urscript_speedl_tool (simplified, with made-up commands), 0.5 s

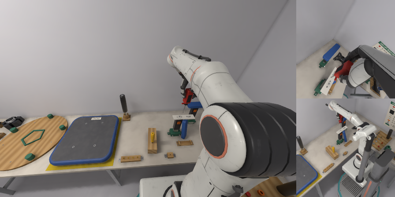R 272 396 539, 0 100 -1, 99 0 16, 35, tips 21 39 176, 34 95 178, 9 95 178, -15 61 80, -31 60 72. Base. Camera 1566, 0 62 79, 100 0 0

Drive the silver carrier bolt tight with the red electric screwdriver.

speedl(in_tool([-0.012, -0.028, 0.006, 0.00, 0.00, 0.00]), a=5)
rq_move(216)
set_thumb([0.000, 0.000, 0.000])
set_index([0.000, 0.000, 0.000])
set_middle([0.000, 0.000, 0.000])
set_ring([0.000, 0.000, 0.000])
set_little([0.000, 0.000, 0.000])
set_base([0.000, 0.000, 0.000])
